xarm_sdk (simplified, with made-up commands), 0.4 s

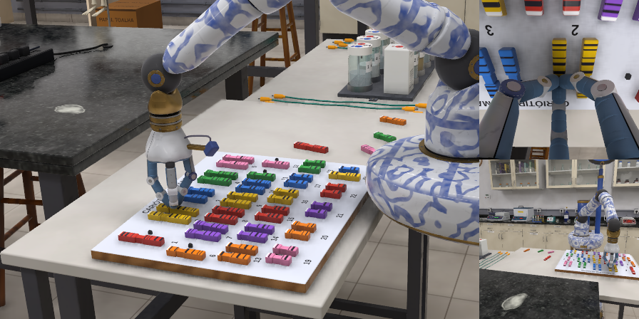R 562 226 896, 0 0 -100, 50 87 0, 0, tips 0 -8 145, 7 4 145, -7 4 145. Base. Camera -136 1453 1506, 38 -85 -35, -92 -39 -5
arm.set_servo_cartesian([562.1, 226.2, 896.5, -179.9, 0.2, 150.0])
arm.set_gripper_position(0)
arm.move_thumb(0.0, -8.1, 144.5)
arm.move_index(6.9, 3.7, 144.5)
arm.move_middle(-6.6, 3.5, 144.9)
base.move(0.0, 0.0, 0.0)

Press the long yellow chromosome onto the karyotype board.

arm.set_servo_cartesian([561.9, 225.7, 879.4, -179.8, 0.2, 149.8])
arm.set_gripper_position(53)
arm.move_thumb(0.0, 8.1, 135.1)
arm.move_index(-14.1, -8.2, 128.6)
arm.move_middle(15.0, -8.5, 128.3)
base.move(0.0, -0.1, 0.0)
